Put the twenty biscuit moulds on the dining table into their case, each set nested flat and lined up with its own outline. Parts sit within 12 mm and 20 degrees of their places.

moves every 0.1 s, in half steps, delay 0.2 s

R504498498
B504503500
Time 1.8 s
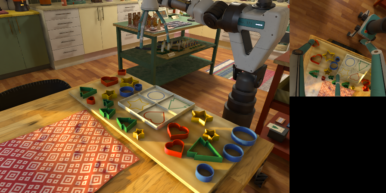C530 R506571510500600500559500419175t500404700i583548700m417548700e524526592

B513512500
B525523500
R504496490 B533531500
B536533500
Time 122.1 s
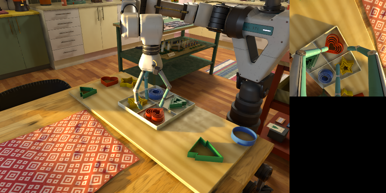C530 R501609427500600499406500533077t500455699i539522699m461523699e492528515

R369498581501520502500
R369496581501520502500
R369498581501520502500
R368498579501522502500
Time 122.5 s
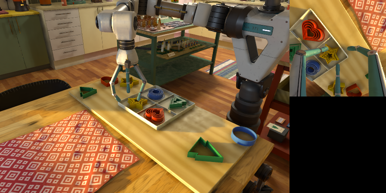C530 R478609440500600499410501544077t500455699i539522699m461523699e495530528

R369498581501522502500
R369496581503522501500e505506511
R371498580501520502500e501502502
R379502574501518502500
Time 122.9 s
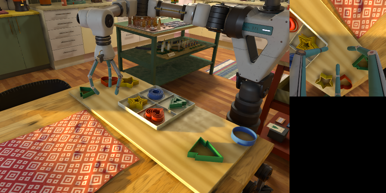C530 R451609455501600500418501557077t500455699i539522699m461523699e496532533

R393508564501516502500
R417518550501514502500
R443522535502510504500
R472518520
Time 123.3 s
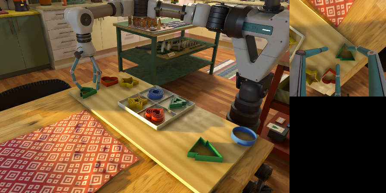C530 R435611465501600499423501564077t500455699i539522699m461523699e496533531

R489508509
hold
hold
R504498498500500500500
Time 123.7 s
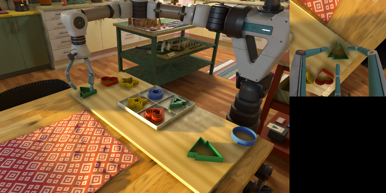C530 R430614467500600500424500565077t500455699i539522699m461523699e495534530

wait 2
R504514500t500505500i496498500m504497500
R504530500
R503534501t500505500i496498500m504497500
R503526501t500504500i496498500m504498500
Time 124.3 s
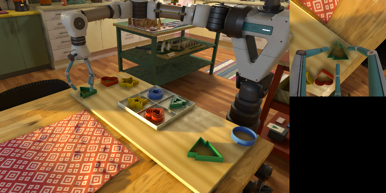C530 R430616467500600500424500565070t500459699i537521699m464521699e495535530

R504512498t500504500i496498500m504498500
R504504498t500504500i496498500m504498500
Rt500504500i496498500m504498500
Rt500504500i496498500m504498500
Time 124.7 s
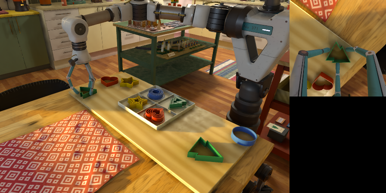C530 R430620467500600500424500565059t500465699i532518699m469518699e495536530

Rt500504500i496498500m504498500
R504494500t500501500i499499500m501499500
R504482500t500504499i493496498m507496498
R504466500t500506499i491494498m509494498
R512450497500496500500i491495498
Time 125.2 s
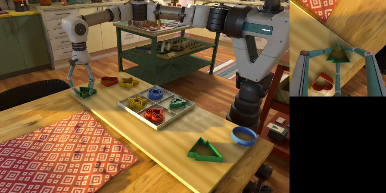C530 R431620467500600500424500565055t500467699i530517700m470518700e495536530

R527442493500490500500t500506499
R558446484500478500500
R590458477500466500500
R621472469500452500500
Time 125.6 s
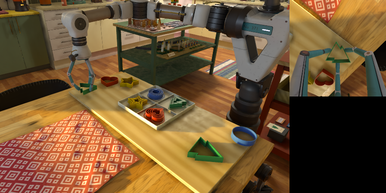C530 R433612467500600500422500563053t500467699i529517699m471517699e496533532

R641486465500444500500e520492544
R653494462502440499500
R657496460501438497500
R659498460501438497500
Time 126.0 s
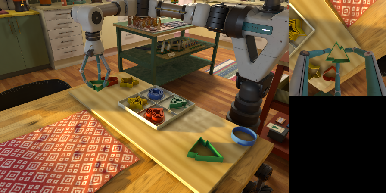C530 R453608462499600500408499538053t500467699i529517699m471517699e499532540

R657498460499438498500
R658498462499438498500
R658498462499438498500e495496489
R657498460501436497500e489490479
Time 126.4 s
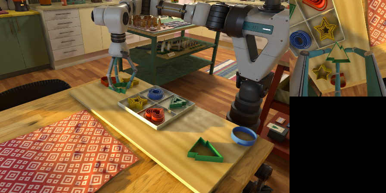C530 R480608455499600500400499502053t500467699i529517699m471517699e500532542

R657498460501436497500e484488461
R657496460501438497500e479490450
R655496461499440498500e477488436
R643500464499444498500e477488429
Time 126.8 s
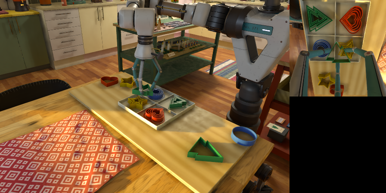C530 R507608449499600500406499465053t500467699i529517699m471517699e498530536

R626504469499450498500e480490426
R592508477499464498500
R561510485499476498500
R532508493
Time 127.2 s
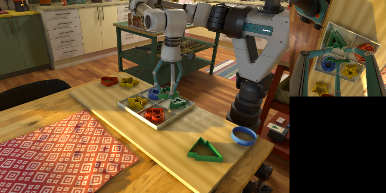C530 R530608443499600500423499437053t500467699i529517699m471516699e494527522

hold
hold
hold
hold
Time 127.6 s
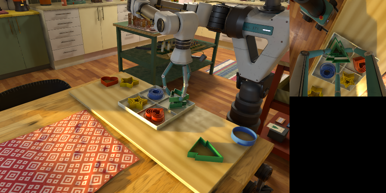C530 R536610442500600500427500431053t500467699i529517699m471516699e493527519

R503508501
R503518501500498500500i493495499m508496499
R503522501
R503524501
R504526500
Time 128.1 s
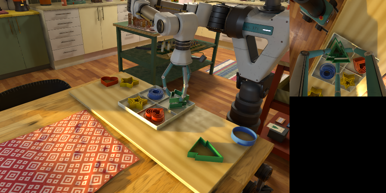C530 R536612442500600499428500431053t500467699i529516699m471517699e493529519

R504528500
R504522498
R504516498
R504508498
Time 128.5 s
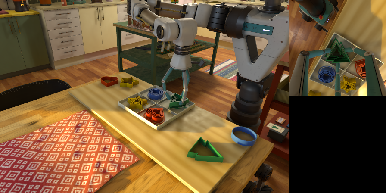C530 R536617443500600500428500431053t500467699i529516700m471517700e493531519

hold
hold
hold
Rt500505499i494497499m505496499
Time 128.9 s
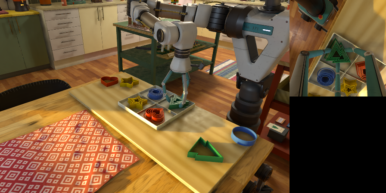C530 R536619442500600499428500431053t500467699i529516700m471517700e492532518

R502500499t500502500i498499500m502499500
Rt500499500i501500500m499500500
Rt500498500i501500500m499501500
Rt500498500i502501500m498501500
R504496498t500498500i502501500m498501500
R504482500t500496500i503502500m496502500
R504464498
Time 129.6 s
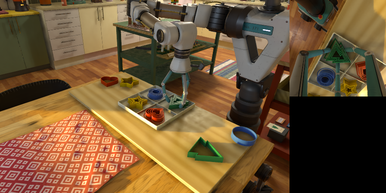C530 R536619442500600500428500431060t500464699i532518700m469518700e492532518

R508452492500502500500e504474500
R519448483i501501500
R538460462500506500500
R558474441501508502500
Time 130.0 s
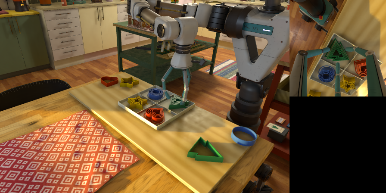C530 R537612441500600499427500431065t500461699i534519700m466520700e493528517

R576488418501512502500e492478367
R588494405500514500500e504478344
R596498399500516500500e513482339
R599498396499516498500e525484342
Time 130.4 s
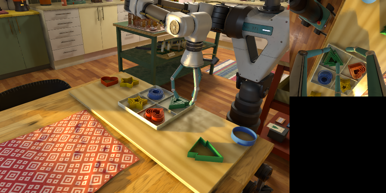C530 R548609430499600500423500436065t500461699i534519700m466520700e492523496

R601498395499516498500e538490343
R599498396500516500500
R601498395498514501500
R598500398497514499500
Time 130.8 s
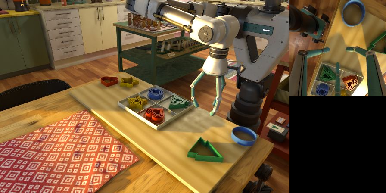C530 R565609412500600501418500443065t500461699i534519700m466520700e499521467

R592504405497514499500
R582510416497514499500
R565518434498510501500e549510425
R545526453498506501500e537512448
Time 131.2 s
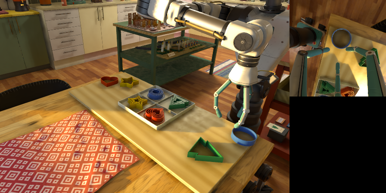C530 R581610395500600501413500451065t500461699i534519700m466520700e510521445

R526520474
R512510488499502498500
hold
hold
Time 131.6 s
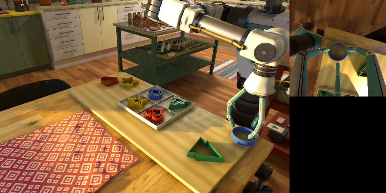C530 R587613389500600500412500453065t500461699i534519700m466520700e516523438

hold
R503514501t500494501i505503500m495503500
R503528501t500488501i509506500m490505500
R503532501t500489500i509506500m491505500
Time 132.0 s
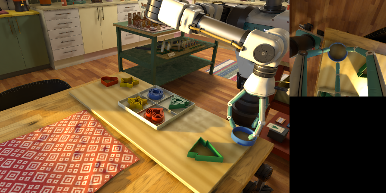C530 R587614389500600500411500453068t500460699i535520700m465520700e515523438

R502524499
R502514499i502501500
hold
hold
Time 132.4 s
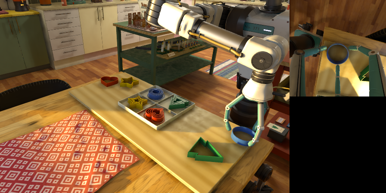C530 R587619389500600500411500453089t500449700i544525700m456525700e515526437

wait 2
Rt500505500i496498500m504498500
R502500499
Rt500505500i496497500m504498500
Rt500505500i496497500m504498500
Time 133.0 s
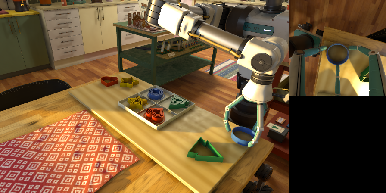C530 R587619389500600500411500453084t500452700i542524700m458524700e515526437

Rt500505500i496497500m504498500
R503496501t500501500i495498500m500499500
R503484501t500503499i495497499m505497499
R503468501t500507499i491495498m510494498
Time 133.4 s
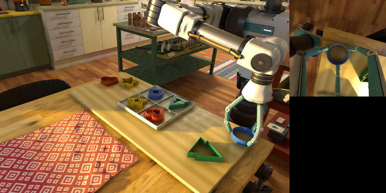C530 R587619389500600500412500453077t500456700i539522700m460523700e515526437

R496452506t500508499
R485444517501502502500i492495499
R464450539501504502500m509495499
R443460561500506500500
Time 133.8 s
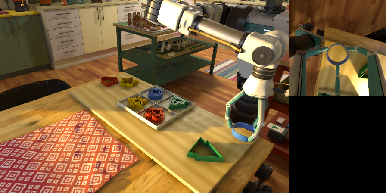C530 R585611391500600500411500454075t500456699i538522699m462522699e514523439

R420474583500508500500e433486610
R406488598500510500500e429492631
R400496607500512500500e434498647
R398498608501512502500e437504661
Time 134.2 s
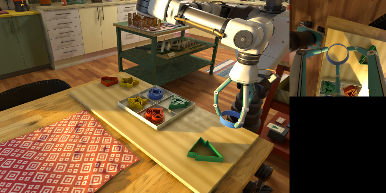C530 R571608405500600499409500458074t500456699i538522699m462522699e504520456

R396498609503510501500e450510666
R398498610503510501500e462514674
R398498610503510501500e473520685
R398498610503512501500e489524687
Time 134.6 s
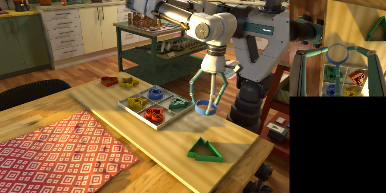C530 R555608421500600499407500464074t500457699i538522699m462522699e494521484

R398498608503512501500e504526691
R398498608501512502500e522530688
R398498608501512502500e537536682
R400498607503510501500e548534673
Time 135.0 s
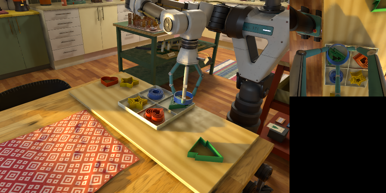C530 R534608442500600499404500471074t500457699i538522699m462522699e493525517

R406500598503510501500
R419502586503508501500
R442508563501506502500
R462510540501504502500
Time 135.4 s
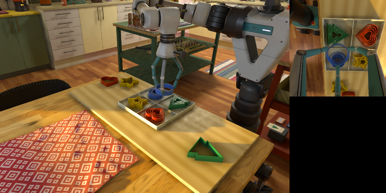C530 R517608458500600500403500476074t500457699i538522699m462522699e501531544

R484508518
R494502507
hold
hold
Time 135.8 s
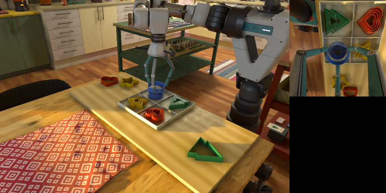C530 R514610462500600500403500478074t500457699i538522699m462522699e504533550

R504498498
hold
R504504498
R504512498
R504520498
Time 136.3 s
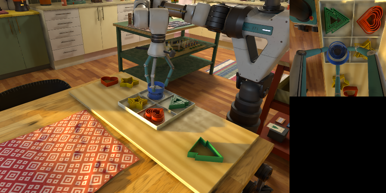C530 R514610462500600500403500478074t500457699i538522699m462522699e504533550

R504522498
R504522498
R504526498
R504526500
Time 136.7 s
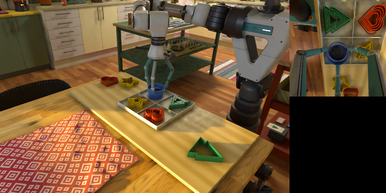C530 R514613462500600500403500478074t500457699i538522699m462522699e504534550

R504520500
R503512501
hold
hold
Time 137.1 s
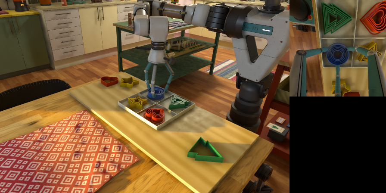C530 R514618462500600500403500478074t500457699i538522699m462522699e504536549

hold
R504498498
hold
Rt500505499i494496499m506496499
Rt500502500i498499500m502499500
R502500499t500499500i501500500m499500500
Rt500499500i501501500m499501500
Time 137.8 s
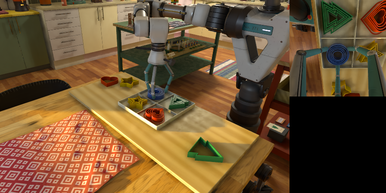C530 R514618462500600500403500478075t500456699i538522699m462522699e504536549

Rt500498500i502501500m499501500
Rt500498500i502501500m498501500
R504494498t500494500i505503500m495502500
R504482498
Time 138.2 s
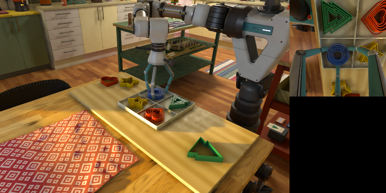C530 R514618462500600500403500478080t500454699i540523699m460524699e504536549

R503468501
R496454506500502500500
R486450514500506500500e517490525
R467458531500514500500e529496542
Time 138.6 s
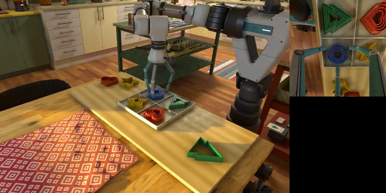C530 R514614462500600500402500478089t500449699i544525699m456525699e504535550

R449474549500520500500
R430486571500526500500
R415494583500532500500
R408496591501534502500
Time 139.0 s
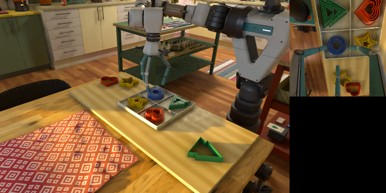C530 R506609469500600500401500488089t500449699i544525699m456525699e510536558

R408498591501534502500
R414502586503532501500
R423510575503530501500
R440518558501524502500
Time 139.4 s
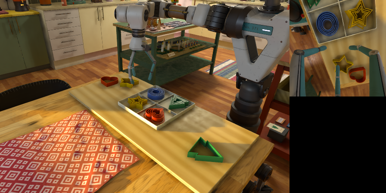C530 R489609485500600499400500508089t500449699i544525699m456525699e519540569

R459524541501516502500
R477518523
R491510510
hold
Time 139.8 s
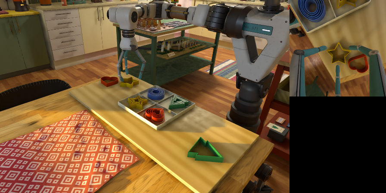C530 R480613493500600500402500519089t500449699i544525699m456525699e522542572

hold
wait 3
R504496498
hold
R504496498
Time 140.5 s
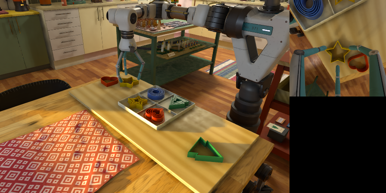C530 R480613493500600500402500519089t500449699i544525699m456525699e522542572

R504496498
hold
R504496498500502500500
hold
R502500499t500503500i497499500m503499500
R502518499500500500500t500505500i496498500m505498500
R502536499t500505500i496497500
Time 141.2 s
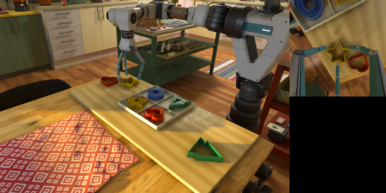C530 R480614493500600500402500520086t500451699i543525699m457525699e522542572

R502540499t500505500i496497500m504497500
R503530501t500505500i496497500m504497500
Rt500505500i496498500m504497500
R503504501t500505500i496498500m504498500
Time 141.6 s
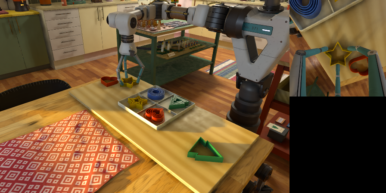C530 R480620493500600500402500520075t500457699i539522699m462522699e522542572

Rt500505500i496498500m504498500
Rt500505500i496498500m504498500
Rt500499500i496498500m500499500
R504496498t500501500i498499500m502498500
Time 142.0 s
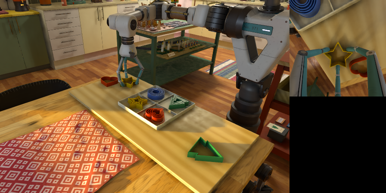C530 R480620493500600500402500520066t500462699i534519700m465521700e522542572

R504484498t500506499i494497499m508495499
R503468497t500509499i493496499m511494499
R504452490500498500500i492496498m511494498
R509442475m511492498
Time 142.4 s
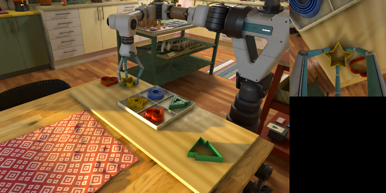C530 R480619493500600500402500520063t500464699i532518699m465521700e522542572

R515446442500494500500i493499499m509492498
R523458410500492500500e445472447
R530474379500488500500i494500499e428460422
R536486357500488500500e420460401
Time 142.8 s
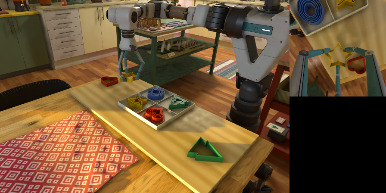C530 R482610485500600500401500517061t500464699i530517699m465520700e517540567

R537492346500486500500e417464385
R538496343500486500500e423466372
R537500355500486500500e435470375
R534504375498488501500
